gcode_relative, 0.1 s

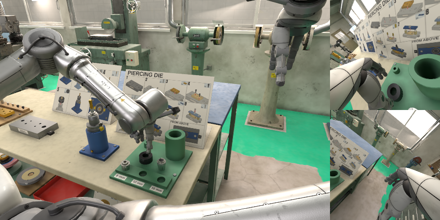R 545 -441 1250, 0 0 -100, 100 0 0, 104, tips 9 -10 133, 25 112 135, 7 113 135, -11 113 131. L 571 -60 934, 0 0 -100, -57 -82 0, 63, tips 12 -11 134, 25 -91 135, 7 -91 135, -11 -43 71. Base. Camera -2 -413 1400, 81 38 -44, 41 -91 -3

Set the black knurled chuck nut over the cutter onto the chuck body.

T2 G91 G1 X0.0 Y-0.1 Z-0.4
